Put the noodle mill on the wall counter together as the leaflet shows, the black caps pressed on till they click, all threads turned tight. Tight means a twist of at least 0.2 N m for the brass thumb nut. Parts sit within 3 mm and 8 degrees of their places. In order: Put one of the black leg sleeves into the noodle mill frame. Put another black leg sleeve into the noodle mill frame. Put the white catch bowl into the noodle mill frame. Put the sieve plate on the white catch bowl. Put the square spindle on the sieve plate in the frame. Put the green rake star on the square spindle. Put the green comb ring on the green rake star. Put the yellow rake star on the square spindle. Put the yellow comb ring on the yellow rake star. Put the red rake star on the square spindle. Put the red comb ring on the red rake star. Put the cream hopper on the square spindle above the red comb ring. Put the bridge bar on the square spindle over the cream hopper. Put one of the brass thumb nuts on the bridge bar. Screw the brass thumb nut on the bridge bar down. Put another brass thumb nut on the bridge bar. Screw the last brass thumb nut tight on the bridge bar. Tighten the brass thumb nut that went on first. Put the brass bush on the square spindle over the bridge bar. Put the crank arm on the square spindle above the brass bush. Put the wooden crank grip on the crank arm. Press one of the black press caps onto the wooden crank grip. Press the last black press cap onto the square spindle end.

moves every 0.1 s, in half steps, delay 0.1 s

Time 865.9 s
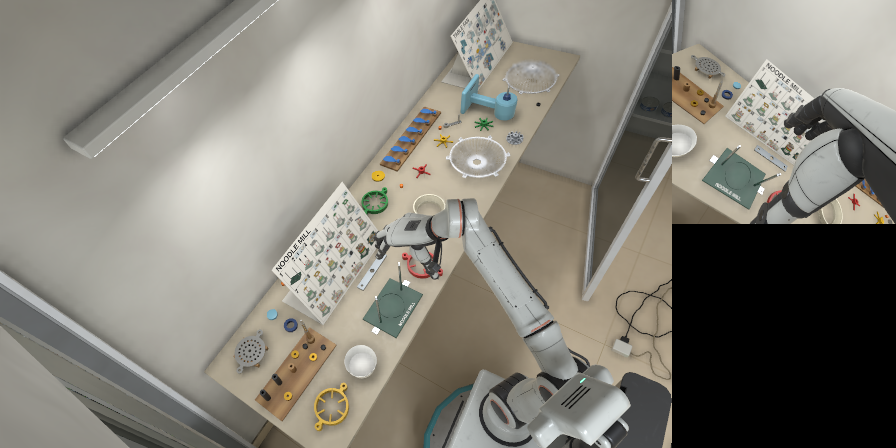C552 R504776425499600500414500550136t521485675i530648677m506649678r482650673l460647646e581758333

hold
Ri499500500m500498500
Ri497500500m500473498r500485502l500497502
Ri494500500m501437479r501441491l502469509
Ri493500499m502423446r502416458l509424494
Rm503445439r503430425l510414454
Rm502478457r502470440l506446436
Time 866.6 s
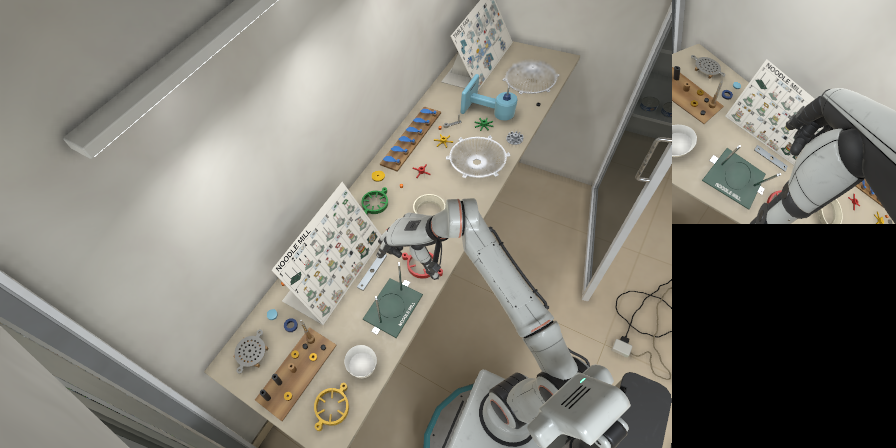C552 R504777425499600500414500550110t521484675i524647677m507584654r483588661l464608655e581758333

Rm501496484r501494471l501487452
Rm500499491r501500495l499502479
Ri500501500m500500494r501500493l501501491
R491504497t500506501i500496500l501500495
R479514493499498501500t500511501i500490500
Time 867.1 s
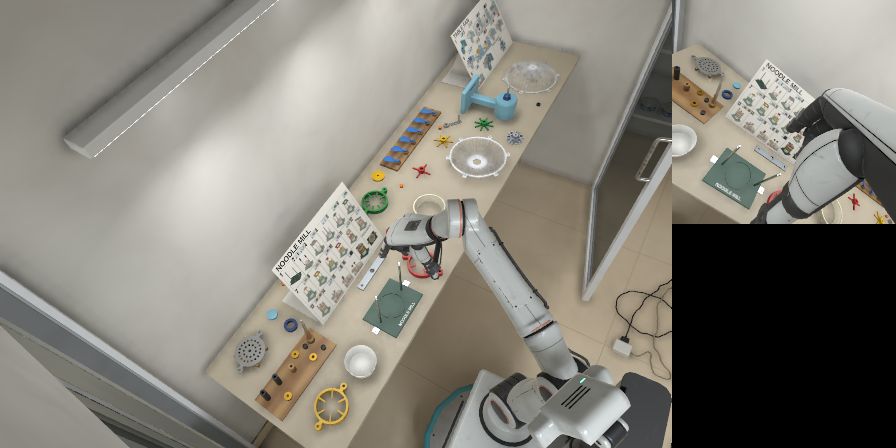C552 R504777425499600500414500550097t521484675i522643678m509562607r486557599l469555587e581758333

R460526487496496502500t500513501i500488500
R442538480494492503500t500513500i500489499
R427546475494492503500t500512500i500488500
R419552472493492504500t500512500i500488500
R416554469493490504500t500513500i500487500
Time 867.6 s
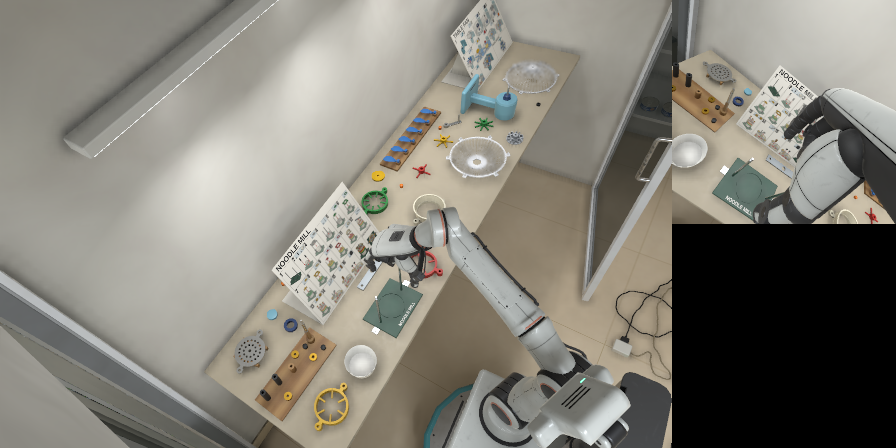C552 R491785420499600496411501546070t522503677i522626678m509562606r486557594l470555584e582758336

R414554471493490504500t500512500i500488500
R414554471492490506500t500511500i500488500
R414556471492490506500t500510500i500488500
R417554471492492506500t500510500i500488500
R413556470492492509500t500510500i499496500
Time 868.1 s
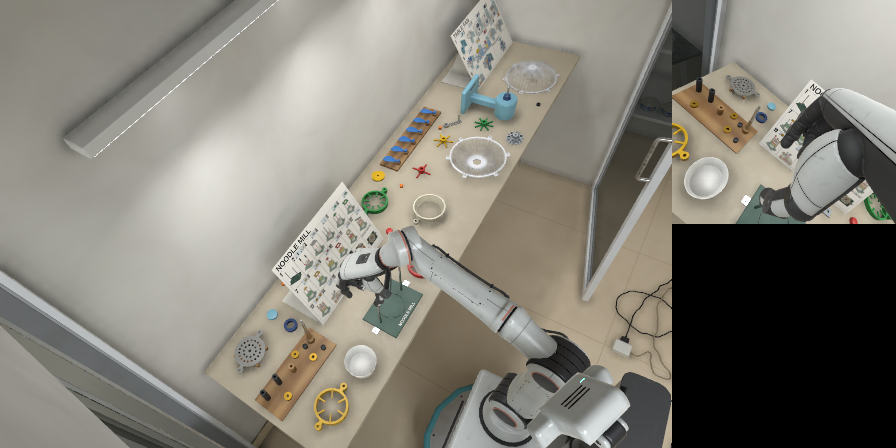C552 R468800411498599488407503537042t522521677i522606678m509562606r486557594l470555584e577756345

R414554471493492507500t500510500i499496500
R416554472492492506500t500499500
R414556471492490506500t500505499i501489498m500500498r500500497l501500498
R416554472493490507500t500502500i500497500m500500499r500500499l501500500
R414556471492492509500t500504500m500500501l500500501
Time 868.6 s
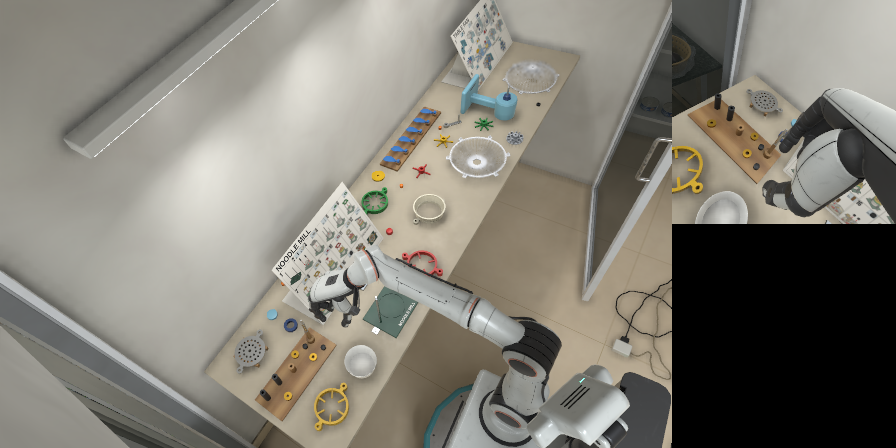C552 R444815403497598480404503529028t521530676i522597678m509562605r486557594l470555584e565756354

R414556471490492507500t500499501m500500501
R419558472492492506500t501509498i501490498m500500498r499500498l500500499
R419562472492492506500t500502500i499500500m500500501r500500501l501500500
R422562475493492507500i499502500m500500501r500500501
R422564475493492507500l500500501
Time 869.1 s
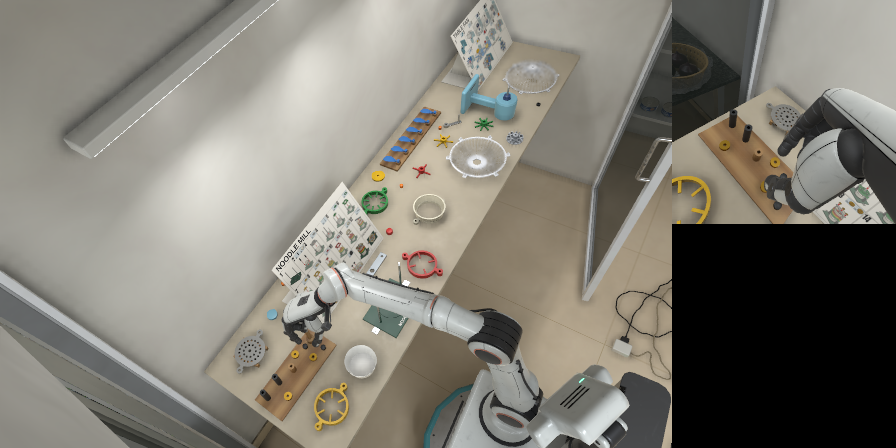C552 R421831394496596472402502520017t522538676i522591677m509562604r486557592l470555584e548760363

R423568474493494504500
R427568475493494504500
R430566478493494504500
R436560480493494504500
R452546484493496504500
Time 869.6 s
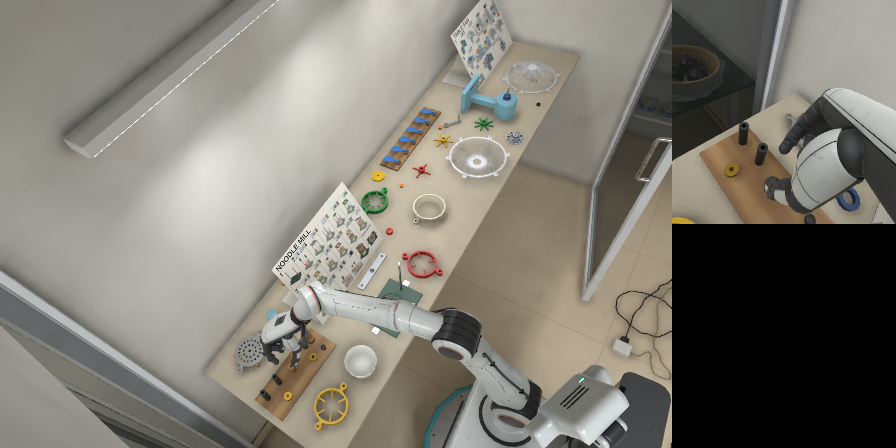C552 R400850386498594466401502512022t522535677i521596678m509562606r486557594l470555585e528769369

R467530488496498504500
R483514495
R494504500499500504500
hold
hold
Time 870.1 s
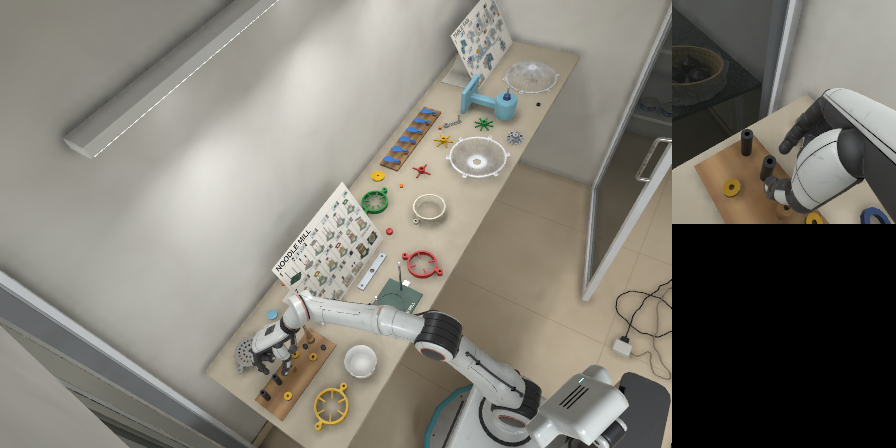C552 R392858383497593463400501509022t522535677i521596678m509562606r486557594l470555585e520775371

hold
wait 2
R504496501
R504494501
hold
hold
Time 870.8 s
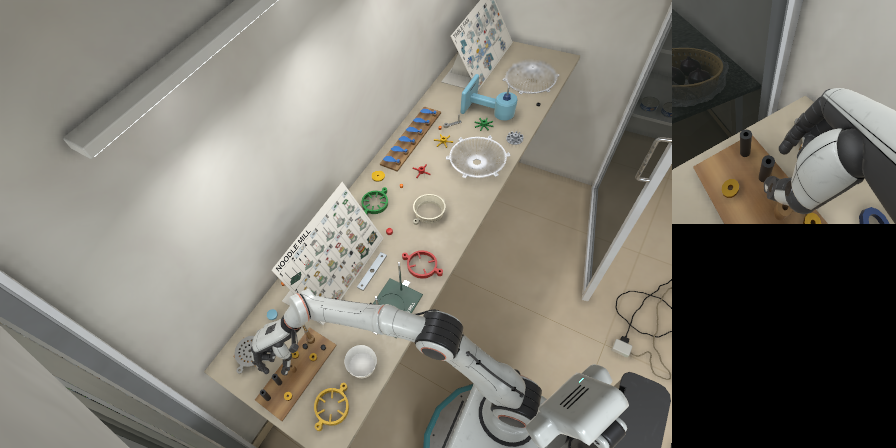C552 R392857383497593462400500509022t522535677i521596678m509562606r486557594l470555585e520775371

R503500500
R503510494
R503520489
R502532483
R500536483500500500500
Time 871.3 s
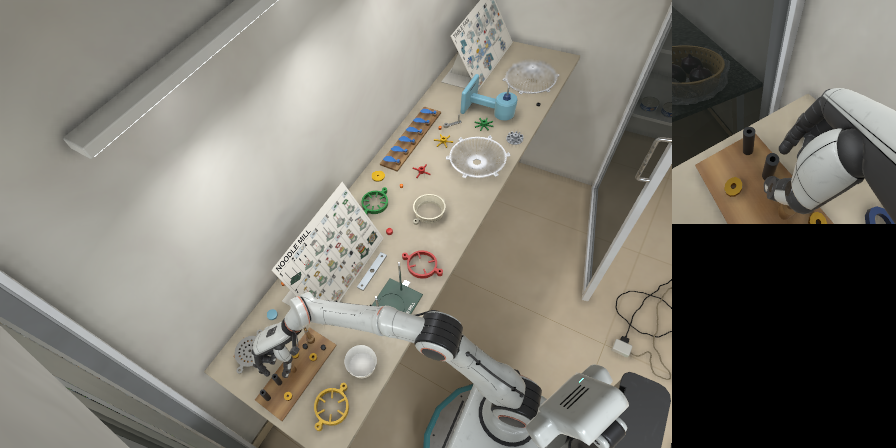C552 R392861381497593462400500509022t522535677i521596678m509562606r486557594l470555585e520775371

R501532487
R501522493
R503510497
hold
hold
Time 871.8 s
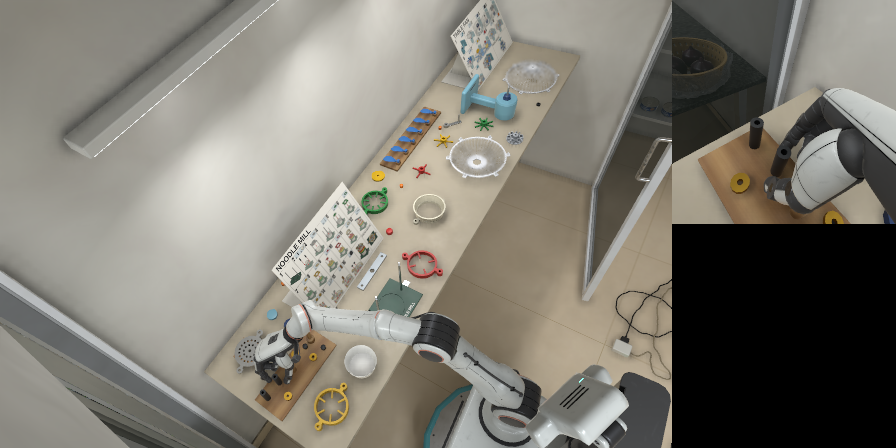C552 R392868379497593462400500509022t522535677i521596678m509562606r486557594l470555585e518776371

Rt500504500i500498500
R503498500t500506500i500496500
Ri500496500
Rt500505500i500496500
Rt499504500i500496500
Rt499504500i500496500
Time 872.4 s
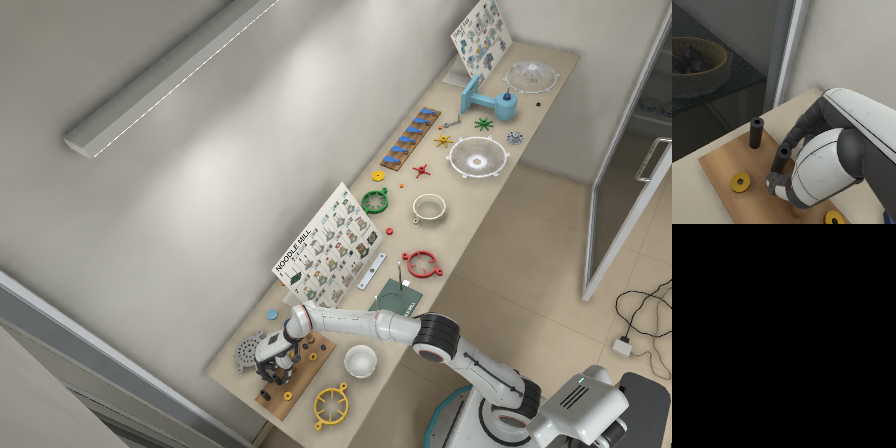C552 R392868379497593462400500509013t522542677i522592678m509562605r486557594l470555585e518776371

Rt499504500i500495500
Rt500504500i500495500
Rt500504500i500495500
Rt500504500i500495500
Rt500501500i500499500
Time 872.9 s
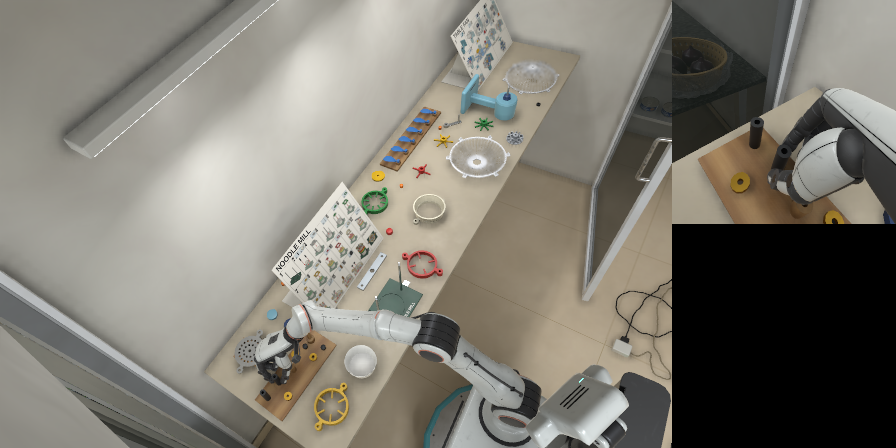C552 R392868379497593462400500509005t521548677i522586678m509562605r486557594l470555585e518776371

Rt501506498i501493498m500500498r500500498l501500498
Rt501513496i502487496m500499495r500500496l501500496
Rt502517494i503483494r500500496l501501496
Rm500500495r500500496l501501496
Rt502517495i503483494m500500495r500500496l501501496
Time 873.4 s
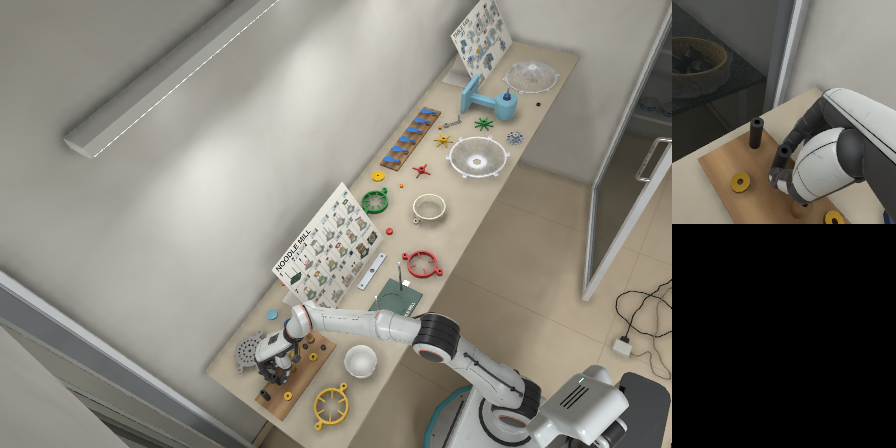C552 R392868379497593462400500509001t521549676i522584678m509561601r486557590l470556581e518776371

Rr500500496
Rm500500496r500501496l500501497
Rm500500496r499501496l500501497
R503494500
R503482500t503518495m500500496r499501497l500501497
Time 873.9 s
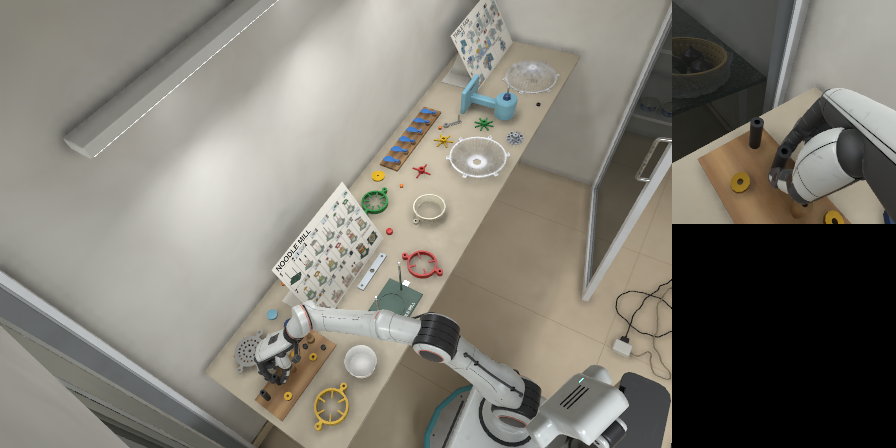C552 R392868379497593462400500509002t521549676i523583678m509562594r486557584l470558576e518776371

R506466503
R516446510500502500500m500501497r500502498l500501498
R529430516500506500500
R544420526500508500500m500502498r500502498l500501499
R556420531499508499500
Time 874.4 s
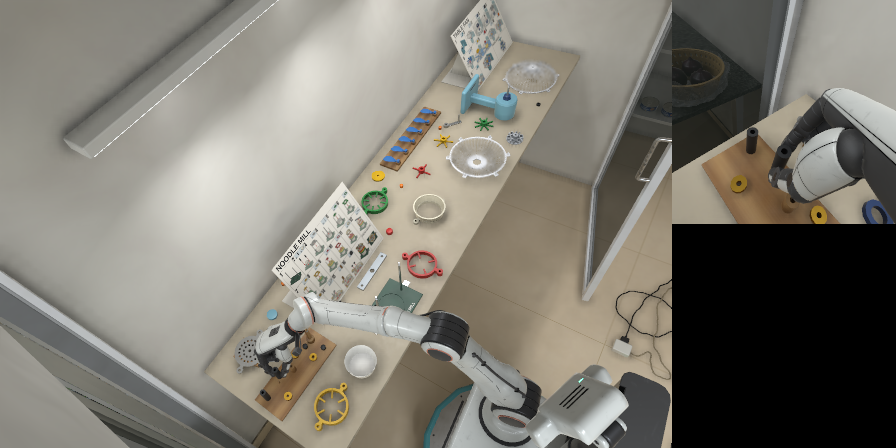C552 R396855381495593462401500512002t521549677i523583678m509563590r486559581l469559573e524772370

R562420537499508499500
R566422538500510500500
R573428542501510499500
R579436542500510497500
R582446545500512497500
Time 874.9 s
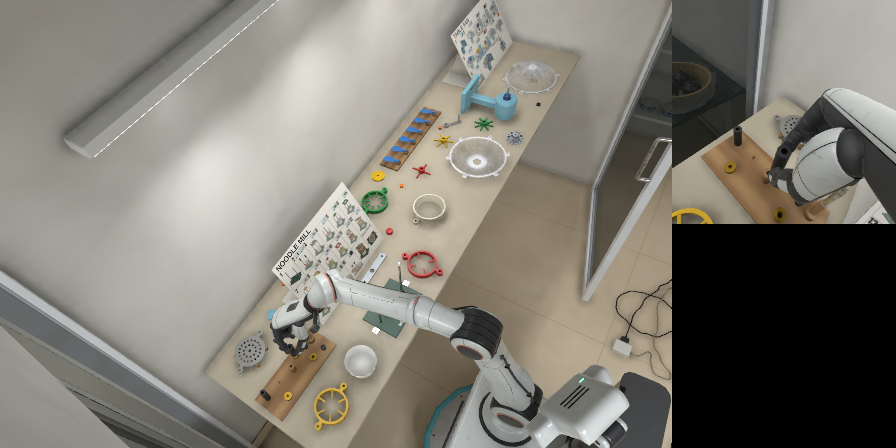C552 R413835392491593463402499522003t521549677i523583678m509564589r486560580l469560572e541763366

R587456550500512497500
R592464552500512497500
R593472553500512497500
R592476552500512497500
R593478553500512497500
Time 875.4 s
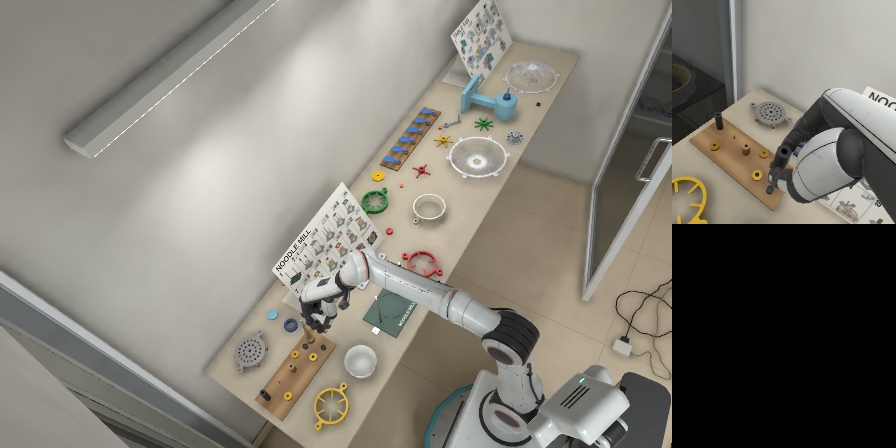C552 R436825406486592464406499534003t521549677i523583678m509564589r486560580l469560572e558758360

R595478552500512497500
R596478553500514497500
R593480550500514497500t504518494r499501499
R595478554500512497500
R593478553500512497500
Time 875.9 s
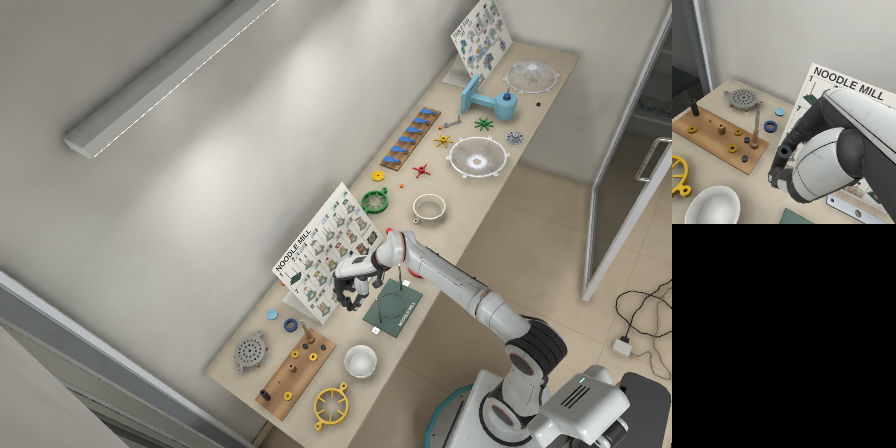C552 R461819420482592466411499546003t521550676i523583678m509564589r486561579l469560572e569756353

R592480552500512497500
R582482545500510497500
R565490537500508497500
R537506522
R513522507
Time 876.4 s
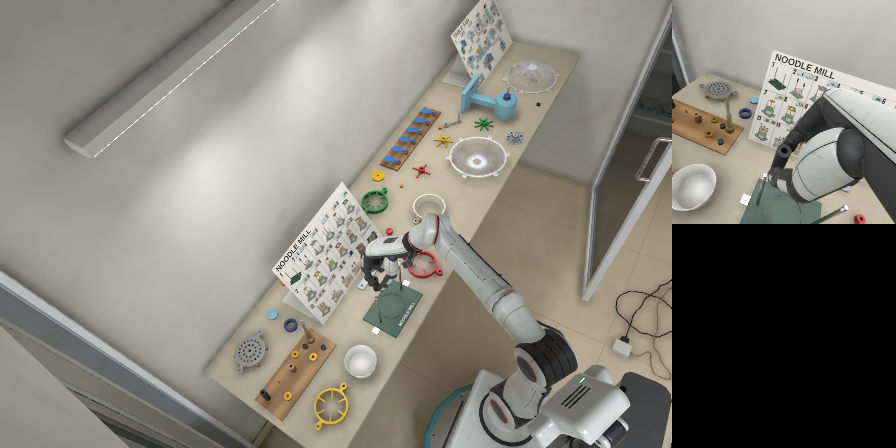C552 R481815432478592468417499555003t522550676i523584678m509564589r485561579l469560572e573756348

R500520500500500497500
hold
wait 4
R501500499
hold
R500500500
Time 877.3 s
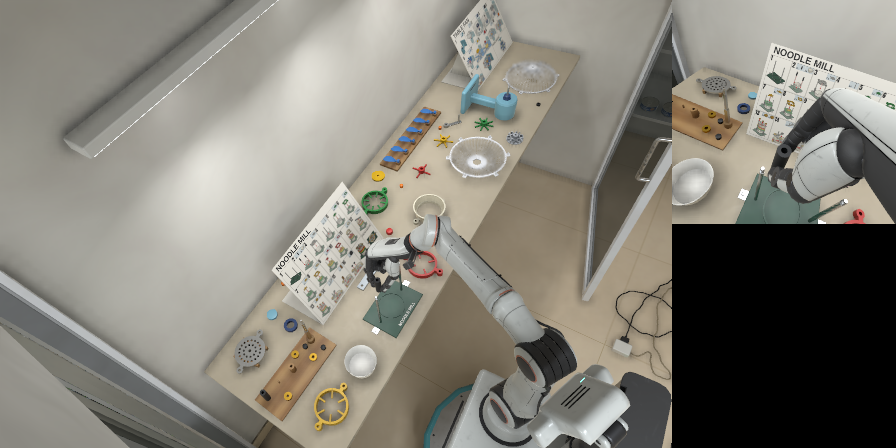C552 R482818433479592468417500555003t522550676i523584678m509564589r485561579l469560572e573756348

hold
hold
R495502487
R490506479
R490508476501500499500
R491508480
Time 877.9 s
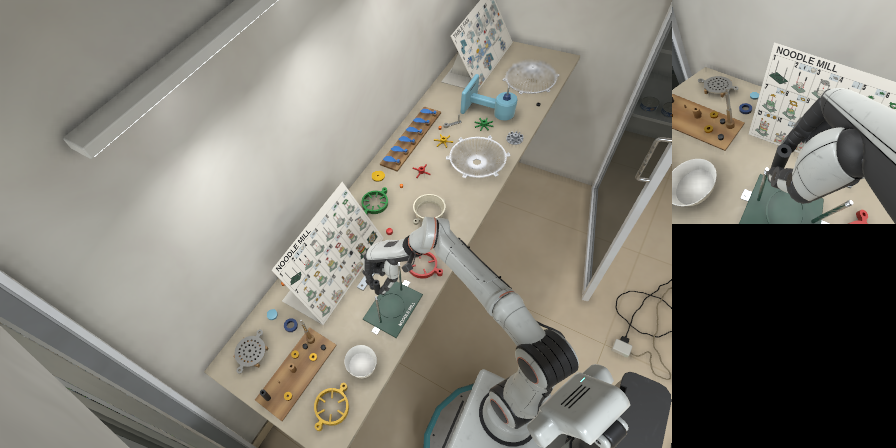C552 R480819430479592468417501555003t522550676i523584678m509564589r485561579l469560572e573756347

R494512486
R497516494
R500516500
R501516499
R501514499
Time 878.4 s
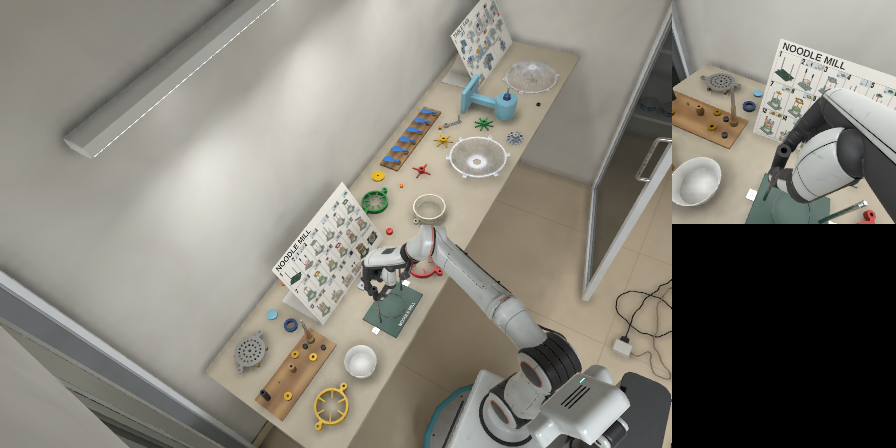C552 R479823428480593469417501555003t522550676i523584678m509564589r485561579l469560572e574756346

R500512500
hold
R501504499
hold
hold
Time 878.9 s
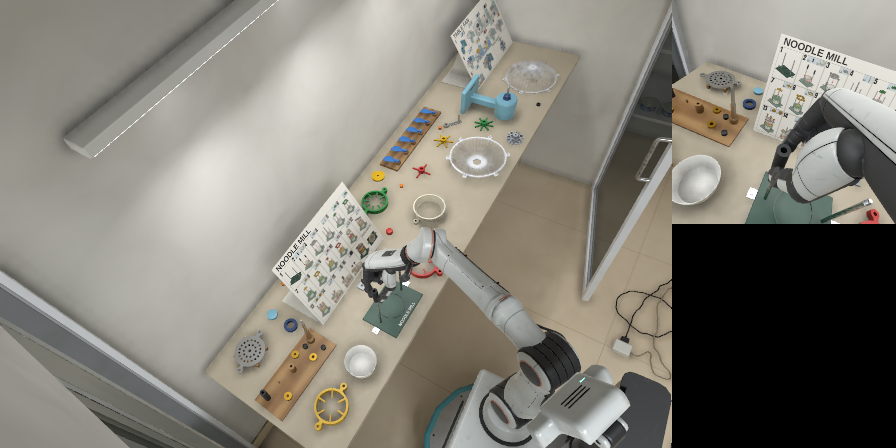C552 R479826428480593469417501555003t522550676i523584678m509564589r485561579l469560572e574756346

R501514499
R501530499
R500550500
R501564499
R501574499
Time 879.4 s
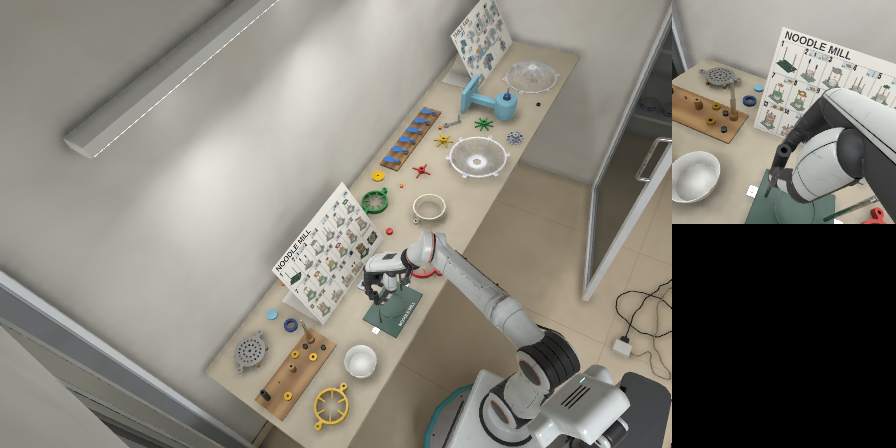C552 R479832428480593469417501555003t522550676i523584678m509564589r485561579l469560572e573756347

R501578499
R501580499
R503578497
R503578497
R503572497
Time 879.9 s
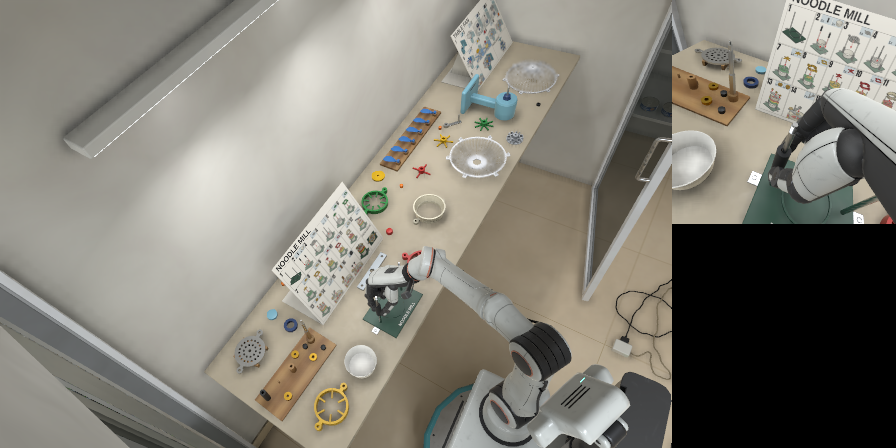C552 R479853428480593468417501555002t521550676i523584678m509564589r485561579l469560572e570756352

R503558497
R503544497t504516495
R501528499
R501518499
hold
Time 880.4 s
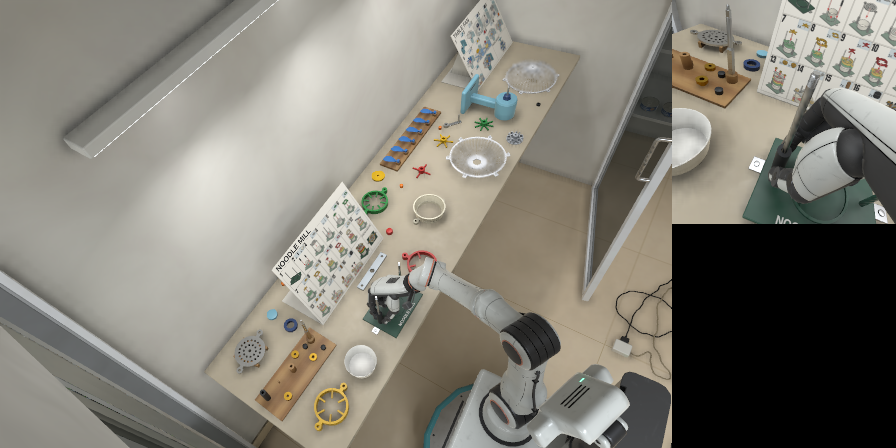C552 R479867428480593468417501555002t522550676i523584678m509564589r485561579l469560572e567756358

Rt503512496i501487496
Rt501504499i500496499
Rt500499500i500501500
Rt500499500
R501500499t500498500i500501500
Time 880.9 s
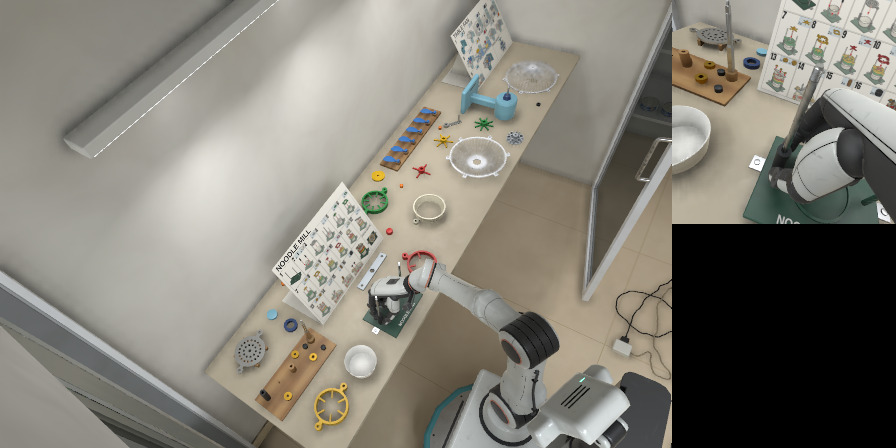C552 R479868428480593469417501555004t521549676i522586678m509564589r485561579l469560572e567756358

Rt500498500i500502500
Rt500494500i499505500m500499502r500499502l500499502
Rt500492500i499509499m500501505l500500504
Rt500493500i499506499m500498509r500497509l501498505
Rm500499505r500498506l502497508
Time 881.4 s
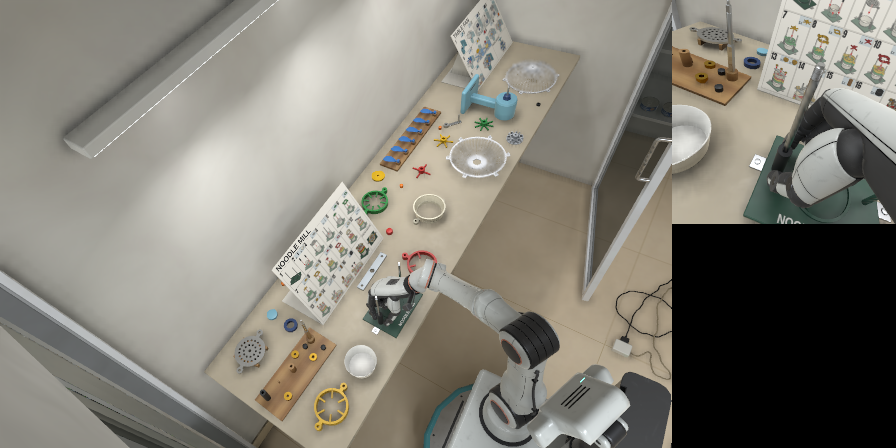C552 R479868428480593469417501555013t521543676i522592678m510564591r485560581l468559574e567756358

Rm499498509l501498505
Rm499500508r501498504l500500504
Rr501498504l500500502
Ri500499500r500499504l501500502
hold
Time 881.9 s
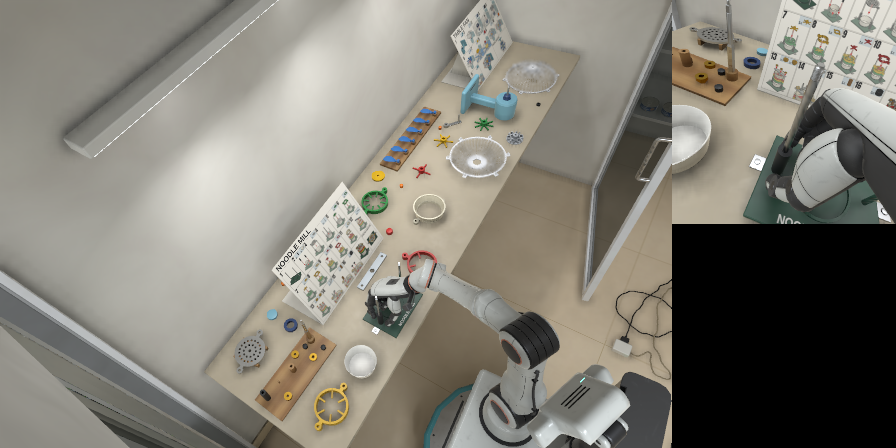C552 R479868428480593469417501555018t521539676i521595678m509562604r486556590l469557582e567756358

R503496500m500500501r500501502l501499501
R506484506r500501502l500499501
R509466511t500496500i499502500l500499501
R507440513500498500500
R503418506i500502500
